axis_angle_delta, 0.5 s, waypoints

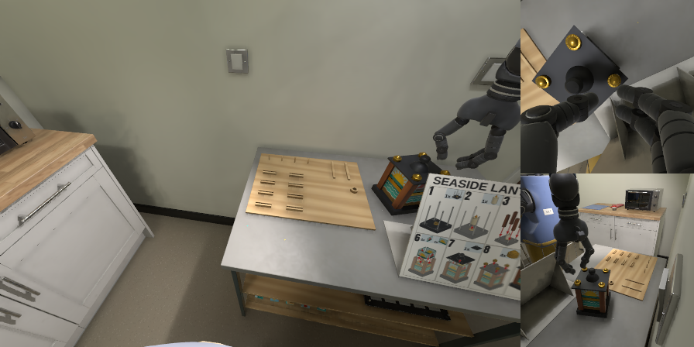R 757 -366 242, -1 0 -100, -40 -92 0, 24, tips 0 -24 177, 15 23 178, -15 23 178. Base. Camera 135 20 611, 70 24 -68, 32 -95 -1

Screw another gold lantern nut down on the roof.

position: 0.7 -1.5 -2.5; rotation: 0.00 -0.01 1.00 40.6; gripper: 2.4; thumb: 0.0 0.0 0.0; index: 0.0 0.0 0.0; middle: 0.0 0.0 0.0
base: 0.0 0.0 0.0
